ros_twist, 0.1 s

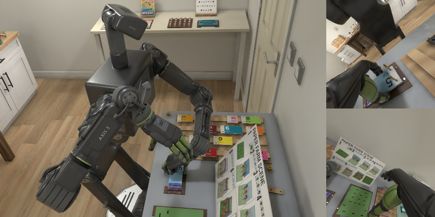R 302 -308 420, 0 0 -100, 100 0 0, 96, tips 15 -12 123, 21 106 124, 4 106 125, -13 107 122, -28 104 102. L 239 -74 23, -1 -2 -100, 99 15 -1, 55, tips 15 -11 125, 24 -81 125, 6 -80 126, -10 -41 61, -21 -40 55. Base. Camera 506 -874 1069, -27 73 -63, 95 30 -7

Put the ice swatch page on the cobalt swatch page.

right_twist: {linear: {x: 0.000, y: 0.000, z: 0.000}, angular: {x: 0.00, y: 0.00, z: 0.00}}
right_gripper: {position: 0.096}
right_thumb: {thumb_x: 0.000, thumb_y: 0.000, thumb_z: 0.000}
right_index: {index_x: 0.000, index_y: 0.000, index_z: 0.000}
right_middle: {middle_x: 0.000, middle_y: 0.000, middle_z: 0.000}
right_ring: {ring_x: 0.000, ring_y: 0.000, ring_z: 0.000}
right_little: {little_x: 0.000, little_y: 0.000, little_z: 0.000}
left_twist: {linear: {x: -0.001, y: 0.000, z: -0.006}, angular: {x: 0.00, y: 0.00, z: 0.00}}
left_gripper: {position: 0.040}
left_thumb: {thumb_x: -0.005, thumb_y: 0.011, thumb_z: 0.001}
left_index: {index_x: 0.000, index_y: 0.000, index_z: 0.000}
left_middle: {middle_x: 0.000, middle_y: -0.005, middle_z: 0.010}
left_ring: {ring_x: 0.000, ring_y: 0.000, ring_z: 0.000}
left_little: {little_x: 0.000, little_y: 0.000, little_z: 0.000}
cmd_vel: {linear: {x: 0.000, y: 0.000}, angular: {z: 0.00}}
